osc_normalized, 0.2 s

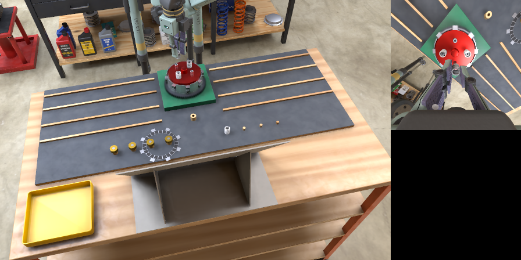R 521 -12 186, 1 1 -100, 71 -70 0, 16. Base. Camera 1438 -110 926, -60 10 -79, 20 98 -3

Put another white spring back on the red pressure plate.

[-0.048, -0.036, -0.094, 0.000, 0.000, 0.000, 0.83, 0.000, 0.000, 0.000]
